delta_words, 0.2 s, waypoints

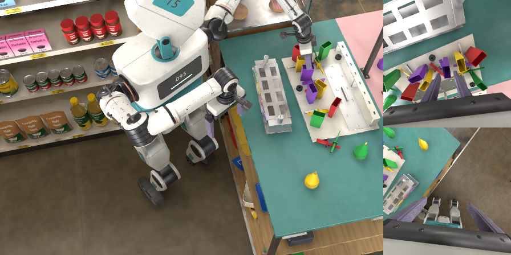R 42 1361 808, 0 100 0, -76 0 -64, 128. L 430 1596 1248, 26 97 -2, 6 0 100, 40. Base. Camera 1728, -5 86 50, 100 6 0

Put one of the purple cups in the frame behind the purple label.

R right 0 L right 2 down 18 tipaway 0 B500500500
